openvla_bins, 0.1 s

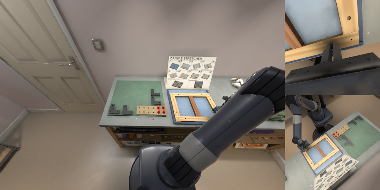R 532 169 694, 0 65 76, 100 1 -1, 8. Base. Camera 682, 0 -65 -76

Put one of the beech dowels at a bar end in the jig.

128 128 128 128 128 128 50 128 128 128
